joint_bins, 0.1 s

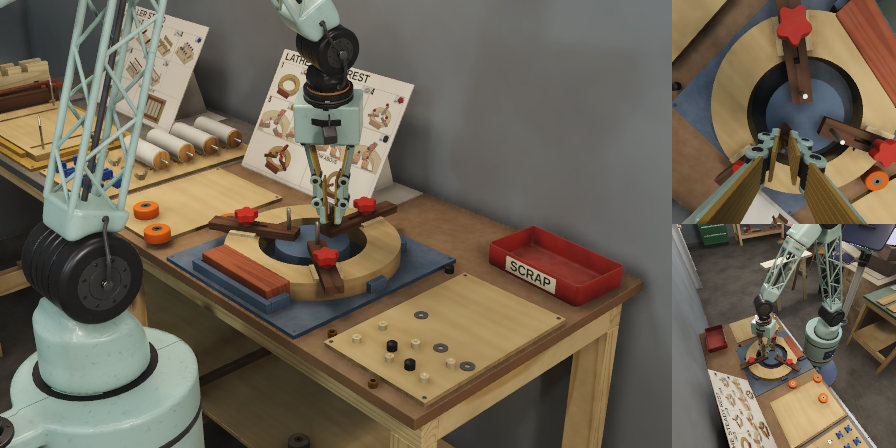R joints 90 14 132 12 29 -52, 60 -533 90, 10 -10 -99, 75 66 0, 14. Torso joints 10. Camera -1154 538 827, 67 -60 -43, -67 -74 -1

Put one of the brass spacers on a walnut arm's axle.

128 130 128 128 127 128 11 128
